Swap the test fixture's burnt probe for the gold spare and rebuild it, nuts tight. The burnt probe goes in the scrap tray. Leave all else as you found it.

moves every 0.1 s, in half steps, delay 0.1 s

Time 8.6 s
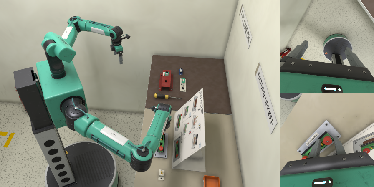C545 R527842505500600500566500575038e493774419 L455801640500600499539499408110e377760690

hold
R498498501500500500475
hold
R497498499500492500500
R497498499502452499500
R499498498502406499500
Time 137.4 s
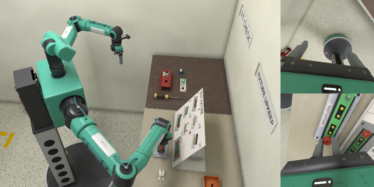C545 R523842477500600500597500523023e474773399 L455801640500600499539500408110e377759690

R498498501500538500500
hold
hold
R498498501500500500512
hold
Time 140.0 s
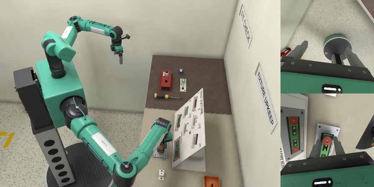C545 R524842477500600500411500454035e475772399 L455801640500600499539500408110e377759690

R499498498500376500500
R497498499500374500500
R498498501501374502500
R498498501501376502500e506492504
R498498501500374500500
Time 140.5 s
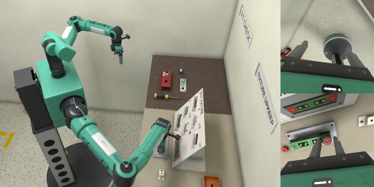C545 R523842477500600500502500400035e475771399 L455801640500600499539500408110e377759690

R498498501502378499500
R497500499500414500500
R499498498500464500500
R498498501500492500500
R498498501
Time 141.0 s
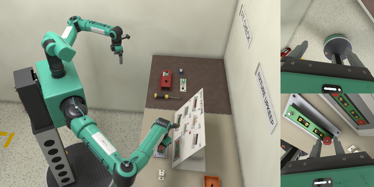C545 R524842477500600500568500427035e475771399 L455801640500600499539500408110e377759690

hold
R497498499500502500478
hold
hold
hold
R498498501500502500500
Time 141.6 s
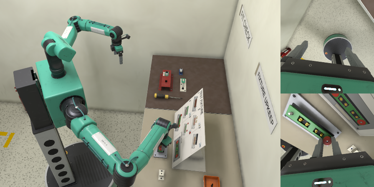C545 R524842477500600500567500426024e475771399 L455801640500600499539500408110e377759690

R498498501500540500500
R498498501500588500500
R498498501499616498500
R497498499499624498500
R497498499497626499500e504500503
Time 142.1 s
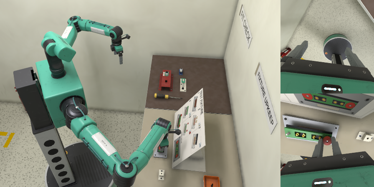C545 R524842477500600500500500400024e474772399 L455801640500600499539500408110e377759690

R497498499498626501500
R498498501498624501500
R498498501498624501500
R498498501498626501500e503500501
R498498501500626500500
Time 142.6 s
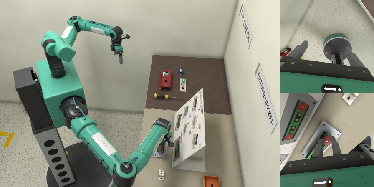C545 R524842477500600500410500456024e475772399 L455801640500600499539500408110e377759690

R497498499500626500500
R497498499498624501500
R498498501498624501500e507498506
R498498501497626499500
R498498501499626498500
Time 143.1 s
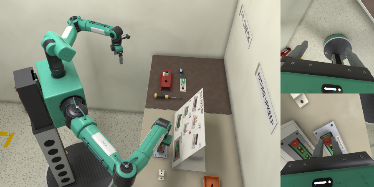C545 R523842477500600500422500562024e475772399 L455801640500600499539500408110e377760690

R498498501499626498500
R498498501499626498500
R498498501497626499500
R498498501498626501500e504500503
R498498501498624501500
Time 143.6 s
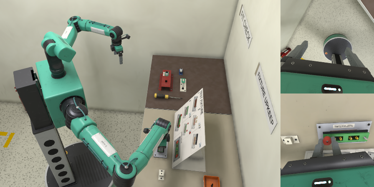C545 R523842477500600500523500597024e474773399 L455801640500600499539500408110e377759690

R498498501498626501500
R498498501497626499500
R498498501498626501500e504502503
R498498501498622501500
R498498501500584500500
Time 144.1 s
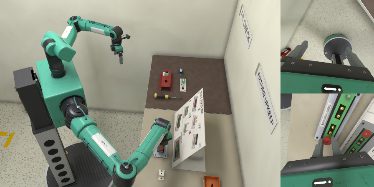C545 R523842477500600500597500522023e474773399 L455801640500600499539500408110e377759690

R498498501500536500500
R498498501500508500500
hold
hold
R498498501500500500511
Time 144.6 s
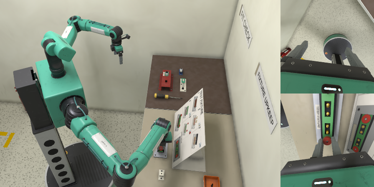C545 R523842477500600500600500506023e474774399 L455801640500600499539500408110e377759690

hold
hold
hold
R497498499500496500500
R497498499500460500500
R497498499500412500500
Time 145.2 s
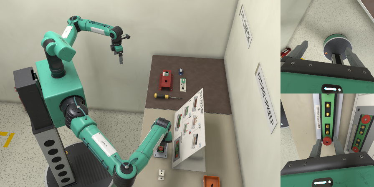C545 R523842478500600500600500510034e474774399 L455801640500600499539500408110e377759690

R497498499502382499500e504494503
R497498499503376501500
R499498498502376499500
R497498499500374500500
R498498501500374500500
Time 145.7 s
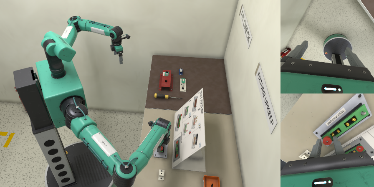C545 R523842477500600500542500591034e474773399 L455801640500600499539499408110e377759690

R498498501500374500500e504498503
R499498498502376499500
R497498499503374501500
R497498499501374502500
R498498501500374500500e506494504
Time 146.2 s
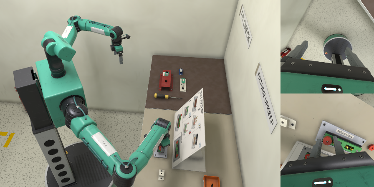C545 R523842477500600500436500577034e474773399 L455801640500600499539500408110e377759690

R500498500502376499500
R500498500502376499500
R497498499501374502500
R497498499501374502500
R500498500502376499500
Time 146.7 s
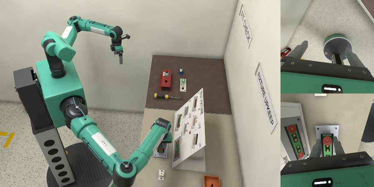C545 R523842477500600500403500475034e475772399 L455801640500600499539500408110e377759690

R500498500502376499500e504496503
R497498499500374500500
R498498501500374500500
R498500501501374502500
R498498501501374502500
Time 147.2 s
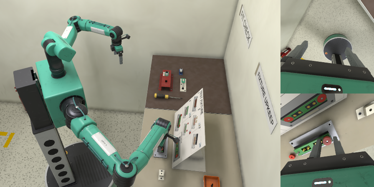C545 R524842477500600500480500402034e475772399 L455801640500600499539500408110e377759690

R497498499500376500500e503496501
R497498499502378499500
R498498501502414499500
R498498501500462500500
hold
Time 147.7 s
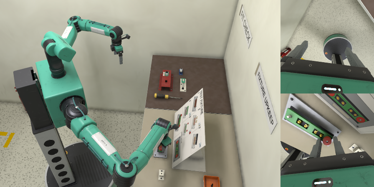C545 R524842477500600500567500426034e475771399 L455801640500600499539500408110e377759690

hold
R497498499500502500478
hold
hold
hold
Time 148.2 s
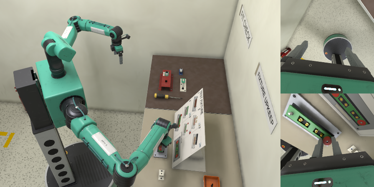C545 R524842477500600500568500426024e475771399 L455801640500600499539500408110e377759690

R497498499500504500500
R497498499500540500500
R497498499500588500500
R497498499500616500500e504498505
R497498499498624501500
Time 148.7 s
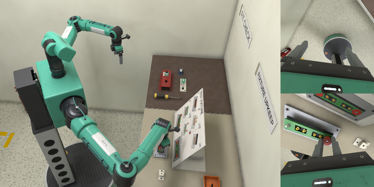C545 R524842477500600500523500403024e475771399 L455801640500600499539500408110e377759690

R497498499498626501500
R497498499497626499500
R497498499497626499500
R497498499498624501500
R497498499498624501500e507496506
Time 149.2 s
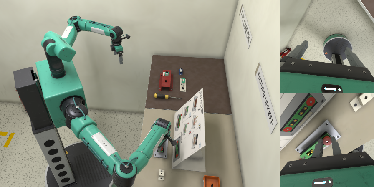C545 R524842477501600500422501438024e474772399 L455801640500600499539500408110e377759690

R497498499498626501500
R498498501498626501500
R498498501500626500500
R498498501500624500500
R498498501500626500500
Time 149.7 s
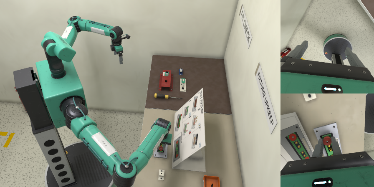C545 R523842477500600500410500543024e474772399 L455801640500600499539500408110e377759690

R498498501500626500500
R498498501497626499500e504500503
R498498501497624499500
R498498501497624499500
R498498501497626499500
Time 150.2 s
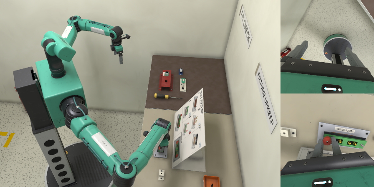C545 R523842477500600500500500600024e474773399 L455801640500600499539500408110e377759690

R498498501497626499500e507498506
R500498500498624501500
R500498500498624501500
R500500500498626501500
R500500500498622501500
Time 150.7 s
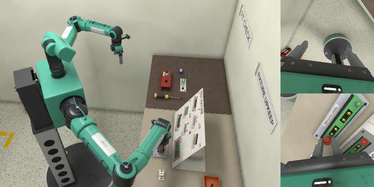C545 R523842477500600500590500543024e474773399 L455801640500600499539499408110e377759690

R500498500498586501500
R500498500498538501500
R498498501500508500500
hold
R497498499500500500511
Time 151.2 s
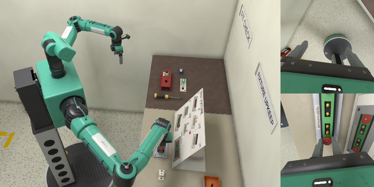C545 R523842477500600500600500506024e474774399 L455801640500600499539500408110e377759690

hold
hold
hold
R500498500500496500500
R500498500502460499500
R498498501502416499500e504494503
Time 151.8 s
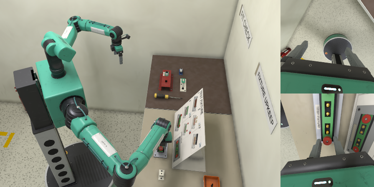C545 R524842477500600500600500509035e474774399 L455801640500600499539500408110e377759690

R497500499500390500500
R497498499500382500500
R497498499501380502500
R497498499503382501500
R497498499502382499500
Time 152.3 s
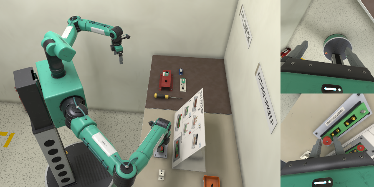C545 R523842477500600500546500589035e474773399 L455801640500600499539500408110e377759690

R497498499502382499500e504494503
R498498501500382500500
R498498501502382499500
R497500499502382499500
R499498498500382500500
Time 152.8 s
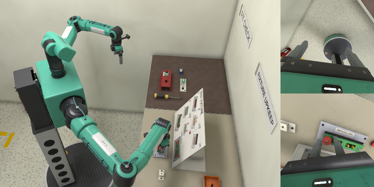C545 R523842477500600500446500584035e474773399 L455801640500600499539500408110e377759690

R499498498500380500500
R498498501501380502500e506494504
R497498499503382501500
R500496500502382499500
R497498499500382500500
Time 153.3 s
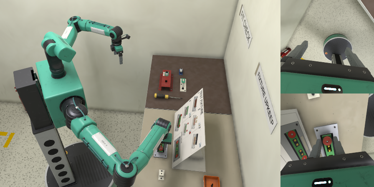C545 R524842477500600500400500493035e474772399 L455801640500600499539499408110e377760690

R498498501500382500500
R498498501501382502500
R498498501503382501500e504494503
R498500501502382499500
R499498498502384499500
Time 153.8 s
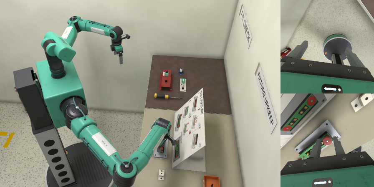C545 R524842477500600500458500409035e475771399 L455801640500600499539500408110e377759690

R497498499500418500500
hold
hold
R498500501500500500500
hold
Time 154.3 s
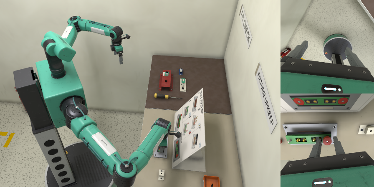C545 R524842477500600500503500400035e475772399 L455801640500600499539500408110e377759690

R497498499500500500478
hold
hold
hold
R498498501500502500500
R498498501500538500500
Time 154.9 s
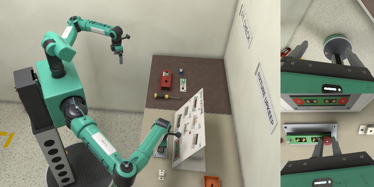C545 R524842477500600500503500400024e475772399 L455801640500600499539500408110e377759690

R497498499500584500500
R497498499498614501500
R497498499498620501500e504500503
R497498499497620499500
R497498499497620499500
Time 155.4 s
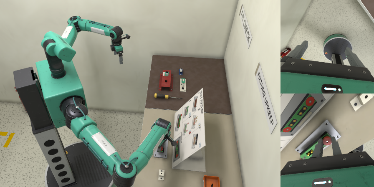C545 R524842477500600500422501438024e474772399 L455801640500600499539500408110e377759690

R497498499498620501500
R497498499498620501500e504500503
R497498499498620501500
R498498501498622501500
R498498501500622500500
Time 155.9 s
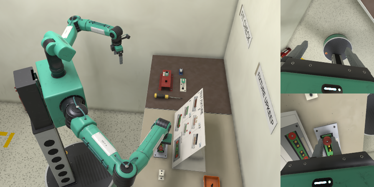C545 R523843477500600500408500540024e474772399 L455801640500600499539500408110e377759690

R498498501499620498500e503498501
R498498501499620498500
R498498501497620499500
R498498501497620499500
R498498501497620499500
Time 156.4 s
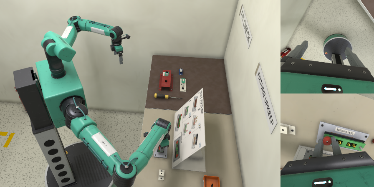C545 R523843477500600500491500600024e474773399 L455801640500600499539500408110e377759690

R498498501497606499500
R498498501498586501500e507496506
R498498501498568501500
R498498501498554501500
R498498501498534501500
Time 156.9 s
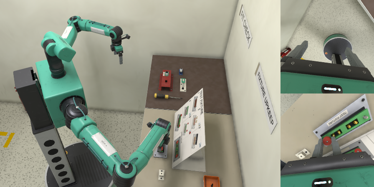C545 R523843477500600500560499580024e474773399 L455801640500600499539500408110e377759690

R498498501498516501500
hold
hold
R498498501500500500517
hold
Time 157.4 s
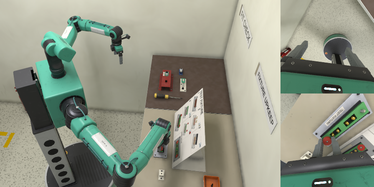C545 R523843477500600500565500576024e474773399 L455801640500600499539500408110e377759690

hold
hold
hold
R498484501
R497470504500498500500
R498468519500488500500
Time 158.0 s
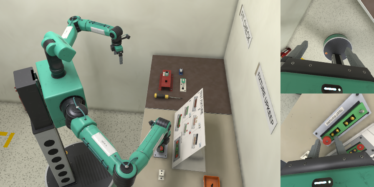C545 R524840478500600500565500576041e475772399 L455801640500600499539500408110e377759690

R498480538500474500500
R500490555500450500500
R500496564500428500500
R498498565500412500500
R499498563500406500500
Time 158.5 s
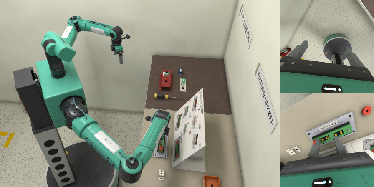C545 R524837491500600500521500598041e483774408 L455801640500600499539500408110e377759690

R499500558503404501500e538500544
R499500554503402501500e534502544
R498500552502402499500e531506543
R496502553500402500500e532504545
R498504552500402500500
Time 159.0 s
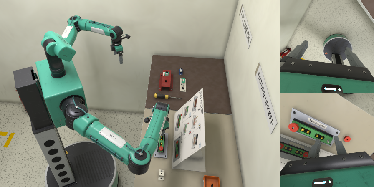C545 R524838506500600500438500578041e492775419 L455801640500600499539500408110e377759690

R500502555502402499500
R499508558503402501500
R498512561501406502500
R498518556500420500500
R498526547502440499500e521508543
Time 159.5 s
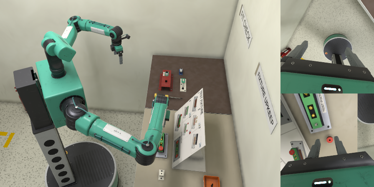C545 R524841521500600499400500507041e499777432 L455801640500600499539500408110e377759690

R498534528502462499500
R499534512502478499500
R498526501500490500500
hold
hold
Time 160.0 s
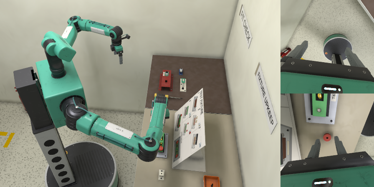C545 R524848525500600500401500487041e501780436 L455801640500600499539500408110e376759690

hold
R499512498
R498524496
R498526496
R499518498
R497510499
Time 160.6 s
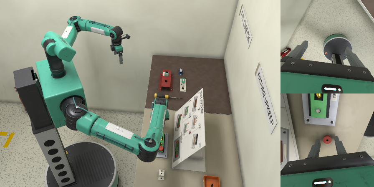C545 R524852525500600500401500487041e501782436 L455801640500600499539499408110e376759690

hold
hold
R499498498502500499472
hold
R499498498500500500500
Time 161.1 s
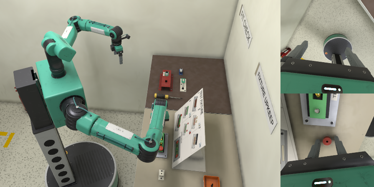C545 R524853525500600500401500487025e501782436 L455801640500600499539499408110e376759690

hold
hold
hold
R497480499500492500500
R499464498500482500500
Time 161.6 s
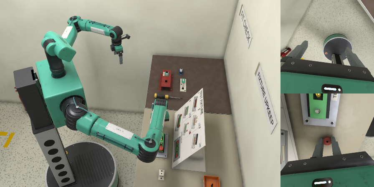C545 R524852525500600500401500485023e501781436 L455801640500600499539499408110e376759690

R500454496500458500500
R500456491500434500500
R501462484500416500500
R503468479503408501500
R502476477501406502500e495482485
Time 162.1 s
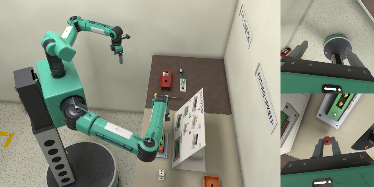C545 R524842522500600500427500432023e500776432 L455801640500600499539499408110e376759690

R502478477500406500500e495480485
R502480477500406500500e493480481
R501480475501406502500
R503482474500406500500
R503482474500406500500
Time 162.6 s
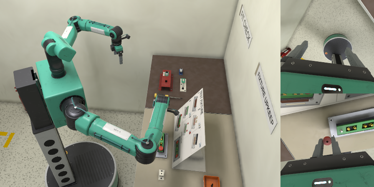C545 R525837516500600500502500400023e498772427 L455801640500600499539499408110e376759690

R502480472500404500500
R503478470501406502500
R504480467500418500500
R504482467500432500500
R502490472500452500500
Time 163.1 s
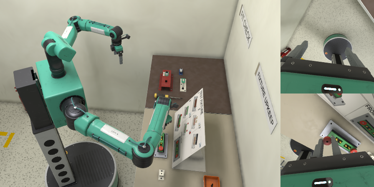C545 R527832508500600500571500429023e494770421 L455801640500600499539499408110e377759690

R501498479500472500500e493494490
R500502487500488500500e497492495
Re501498502
hold
hold
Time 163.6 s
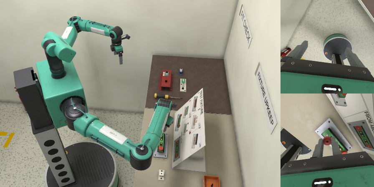C545 R527832505500600500579500439023e493769419 L455801640500600499539499408110e377759690

hold
R498502501
R498506501
R498510501
R500510500
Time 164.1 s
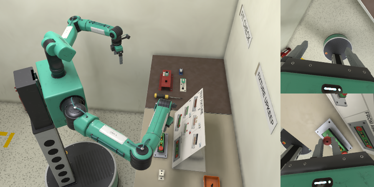C545 R527834505500600500579500439023e493770419 L455801640500600499539500408110e377759690

R500510500
R497510499
R497510499
R497510499
R497510499
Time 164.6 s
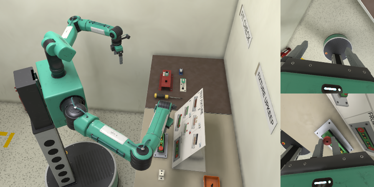C545 R527837505500600500579500439023e493771419 L455801640500600499539499408110e377759690

R498510501
R498510501
R497510499
R497510499
R497510499
